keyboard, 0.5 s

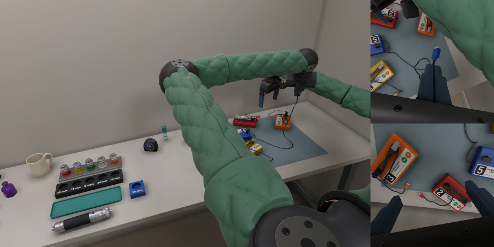R 383 670 1205, -3 100 8, -81 3 -59, 102. L 443 531 1009, 17 87 47, 96 -3 -29, 1. Camera 845, -4 54 84, 100 8 0

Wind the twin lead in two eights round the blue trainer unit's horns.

L> a28 r114 k1 q9 l2 x1
